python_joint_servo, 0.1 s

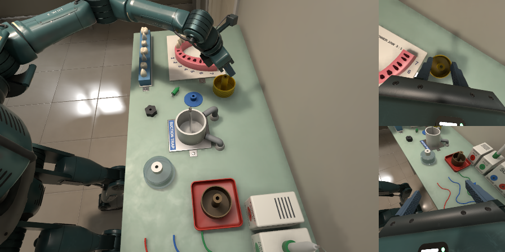R joints -11 43 42 144 -83 90 -39, 315 -258 162, 49 63 -60, 87 -41 28, 110. L joints 89 42 -86 78 -117 74 56, 651 302 108, 49 17 -86, 31 -95 -1, 44. Torso joints 362. Base. Camera 490 -208 609, 3 51 -86, 100 -9 -2
right.servo_j([-0.193, 0.759, 0.738, 2.507, -1.451, 1.571, -0.673])
right.gripper.move(0.110)
left.servo_j([1.550, 0.741, -1.510, 1.355, -2.046, 1.299, 0.979])
left.gripper.move(0.044)
torso.move(0.362)
base.move(0.000, 0.000, 0.000)

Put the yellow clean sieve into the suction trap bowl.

left.servo_j([1.538, 0.736, -1.518, 1.363, -2.064, 1.293, 0.997])
left.gripper.move(0.038)
